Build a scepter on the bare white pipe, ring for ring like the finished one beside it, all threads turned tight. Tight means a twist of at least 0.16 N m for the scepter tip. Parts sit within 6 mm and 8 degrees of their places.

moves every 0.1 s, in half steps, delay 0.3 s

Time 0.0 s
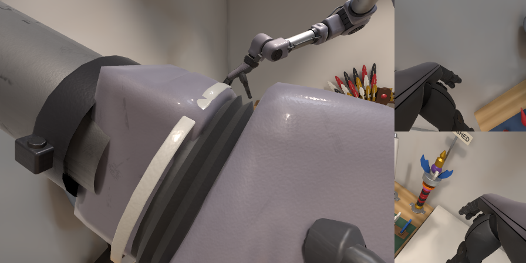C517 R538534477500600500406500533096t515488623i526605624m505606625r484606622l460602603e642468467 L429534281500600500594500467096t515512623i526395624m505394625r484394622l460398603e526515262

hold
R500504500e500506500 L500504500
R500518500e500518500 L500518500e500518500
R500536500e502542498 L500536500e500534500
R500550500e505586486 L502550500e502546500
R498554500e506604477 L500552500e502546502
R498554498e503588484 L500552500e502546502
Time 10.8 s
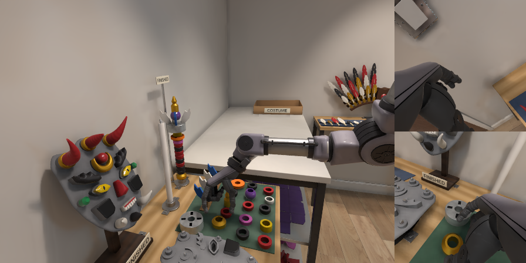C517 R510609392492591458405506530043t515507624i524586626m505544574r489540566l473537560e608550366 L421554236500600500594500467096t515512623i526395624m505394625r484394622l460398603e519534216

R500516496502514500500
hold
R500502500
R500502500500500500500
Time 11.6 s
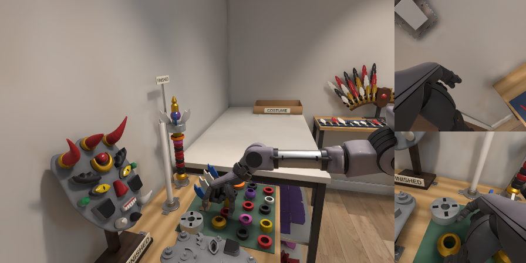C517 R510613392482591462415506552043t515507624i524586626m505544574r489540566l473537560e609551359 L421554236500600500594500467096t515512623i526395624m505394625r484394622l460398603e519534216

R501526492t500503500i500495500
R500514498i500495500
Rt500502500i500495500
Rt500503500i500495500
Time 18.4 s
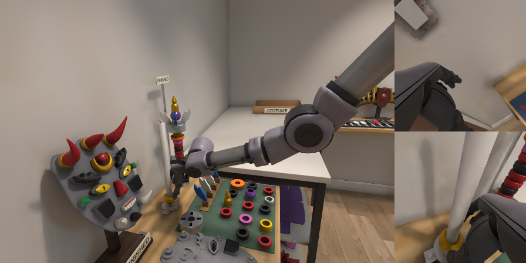C517 R472607419467592481461505592030t514515624i523573626m505545563r488543556l472540550e565540364 L421553236500600500594500467096t515512623i526395624m505394625r484394622l460398603e519534216

R611468487498508500500m500500506r500499506l500498505
R615486483498508500500m500499505r500500504l500499504
R619502477498510502500t500501500m500499504
R619510477498510502500r500500502
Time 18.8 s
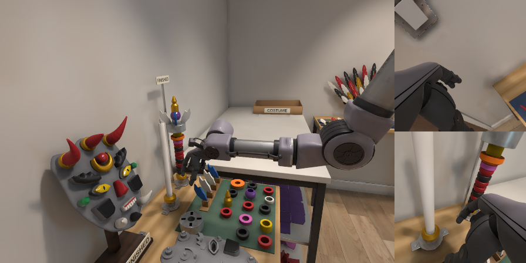C517 R488596419466592482465505593039t515510624i524582626m505544569r489540562l473538556e581547362 L421553236500600500594500467096t515512623i526395624m505394625r484394622l460398603e519534216

R618514475498510502500
R614514475498510502500m500500501l500500501
R614516475498510500500
R616516475498510500500
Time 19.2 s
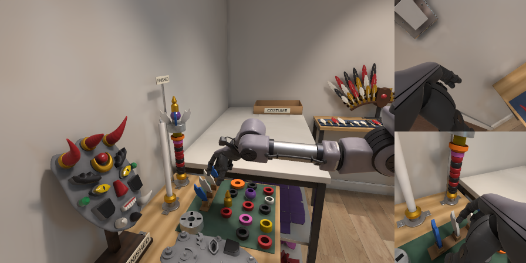C517 R515596414463592484472506596038t515510624i524582626m505543574r489540566l473537559e612551359 L421554236500600500594500467096t515512623i526395624m505394625r484394622l460398603e519534216

R614516475500510502500
R614518475500510502500
R596540476498510502500
R576564478498510502500
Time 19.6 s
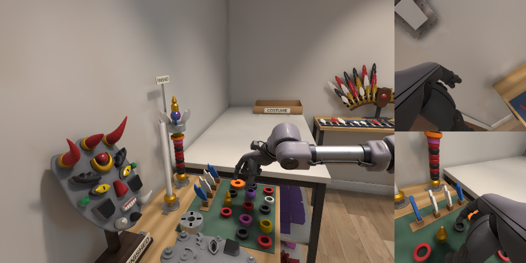C517 R539599409461591486479506598038t515510624i524582626m505543574r489540566l473537560e637546356 L421553236500600500594500467096t515512623i526395624m505394625r484394622l460398603e519534216

R541572481498508500500
R513564487
R496540496500502500500
hold
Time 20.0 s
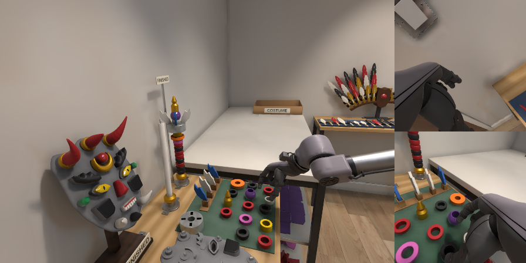C517 R555610404460591488486507599038t515510624i524582626m505543574r489540566l473537560e648541351 L422554236500600500594500467096t515512623i526395624m505394625r484394622l460398603e519534216

hold
hold
R494512498i500499500
R490524497t500504500i500495500
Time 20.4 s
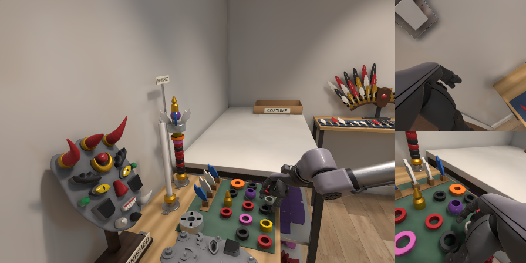C517 R554615404459591489487507599038t515510624i524582626m505543574r489540566l473537560e646543349 L421554236500600500594500467096t515512623i526395624m505394625r484394622l460398603e519534216

R488526497
R492520499t500504500i500495500
R498512500t500503500i500495500
Rt500503500i500495500
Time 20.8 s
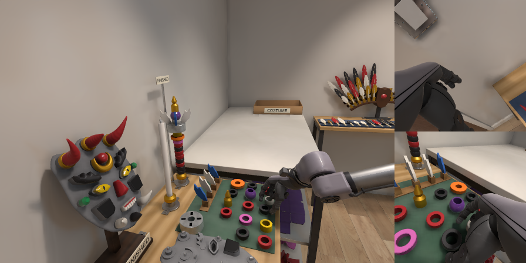C517 R553618403459591488487507599033t515513624i523579626m505543574r489540566l473537560e643544348 L421553236500600500594500467096t515512623i526395624m505394625r484394622l460398603e519534216

R500500500t500503500i500495500
Rt500504500i500495500
Rt500504500i500495500
Rt500504500i500495500
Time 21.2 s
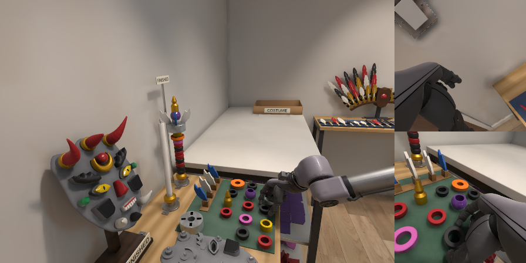C517 R553620403459591488487507599027t515516624i523573626m505543574r489540566l473537560e642545348 L421554236500600500594500467096t515512623i526395624m505394625r484394622l460398603e519534216

Rt499500500i500499500
Rt500506499i499494498m500500499r500500499l500500499
R500496500t501512498i499488497m500500497r500500497l500500497
R498474500t502516497i499485496
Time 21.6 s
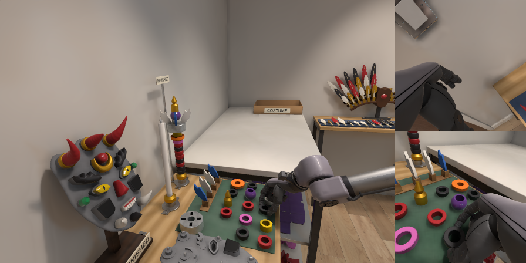C517 R552620403460591488487507599023t515518624i522569626m505543574r489540566l473537560e642545348 L421554236500600500594500467096t515512623i526395624m505394625r484394622l460398603e519534216

R492448501500498500500m500500497r500500497l500500497
R478424504500496500500t503517497i499484496m500500497r500500497l500500498
R463410509500494500500m500500497l500500498
R443406511500494500500i499484495m500500497r500500497l500500498
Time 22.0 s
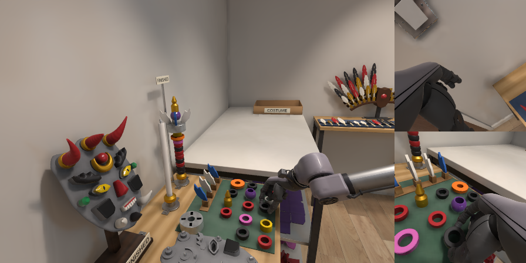C517 R552616403459591488487507599021t514520624i522567625m505543572r489540564l473537557e642545348 L421553236500600500594500467096t515512623i526395624m505394625r484394622l460398603e519534216

R431410513500494500500m500500497l500500498
R425412514500494500500m500500497r500501497l500501498
R425414514500492500500t503518496m500500497r500501497l500501498
R423412514500492500500i499484495m500500497
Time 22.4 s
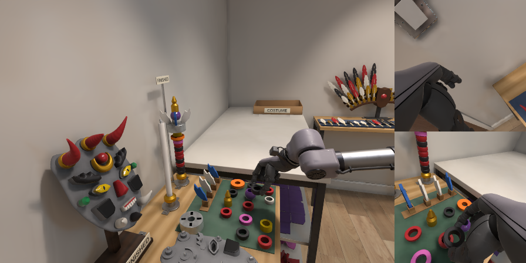C517 R542596405460591487483507598020t514520624i522567626m505543567r489540560l473537554e640545352 L421554236500600500594500467096t515512623i526395624m505394625r484394622l460398603e519534216

R423416514500492500500m500501498r500501498l500501499
R425416514500492500500l500501499
R425414514500494500500
R425414514500494500500
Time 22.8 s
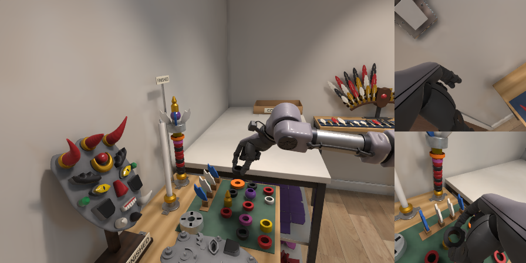C517 R526579408461591485477506597020t514520624i522567626m505544564r488542557l473538552e625550358 L421554236500600500594500467096t515512623i526395624m505394625r484394622l460398603e519534216

R423414514500494500500m500501499r500501500l500501499
R425414514500492500500
R425414514500492500500
R425414514500492500500
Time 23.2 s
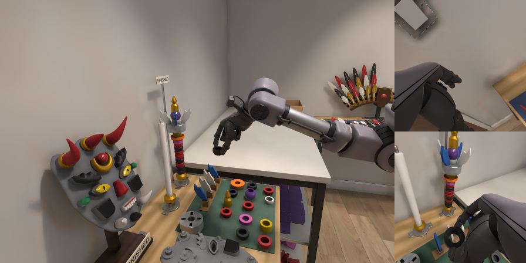C517 R511561411461591483473506596021t514520624i522567626m505545563r488542556l472539551e604551363 L421554236500600500594500467096t515512623i526395624m505394625r484394622l460398603e519534216

R421414514500494500500
R419420516500494500500
R413432517500494500500
R407454517500492500500
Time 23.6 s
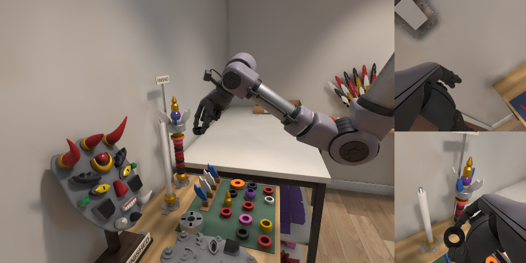C517 R495544414463591481468507594021t514520624i522567626m505545562r488543556l472540551e581546368 L421554236500600500594500467096t515512623i526395624m505394625r484394622l460398603e519534216

R401474516
R419496514502496502500
R441508511502496502500t504518496
R470510506
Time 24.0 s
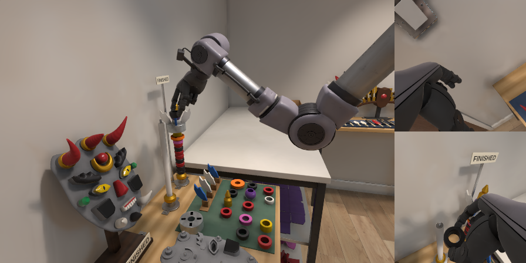C517 R479534417464591479463507593021t514520624i522567626m505545562r488543556l472540551e565538370 L421554236500600500594500467096t515512623i526395624m505394625r484394622l460398603e519534216

hold
R500502500
hold
R500504500
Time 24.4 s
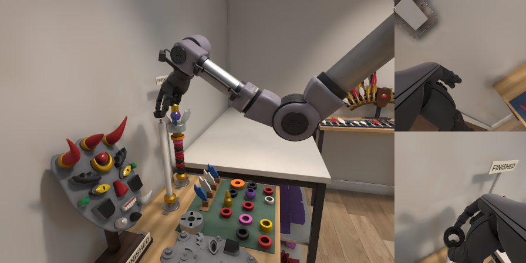C517 R468534418464591478461506592021t515520624i522567626m505545562r488543556l472540551e555532369 L421553236500600500594500467096t515512623i526395624m505394625r484394622l460398603e519534216

R500518500
R500532500
R500538500
R502538500
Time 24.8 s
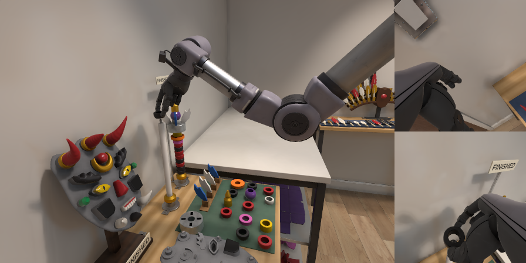C517 R468535418464591479461506592021t515520624i522567626m505545562r488543556l472540551e556532369 L421553236500600500594500467096t515512623i526395624m505394625r484394622l460398603e519534216

R502550500
R500566500
R500588500
R500602500
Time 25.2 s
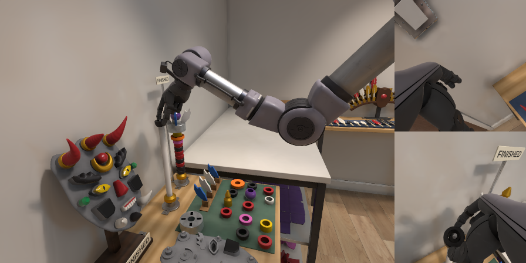C517 R468544419464591479461506592021t515520624i522567626m505545562r488543556l472540551e559535368 L421553236500600500594500467096t515512623i526395624m505394625r484394622l460398603e519534216

R500610500
R500610500
R500610500
R500612500
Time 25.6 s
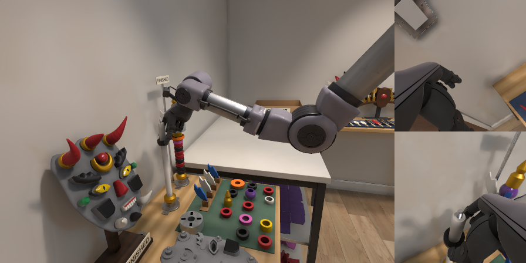C517 R468564418464591478461507592021t515520624i522567626m505545562r488543556l472540551e564539365 L421554236500600500594500467096t515512623i526395624m505394625r484394622l460398603e519534216

R500610500
R500608500
R500600500
R500592500
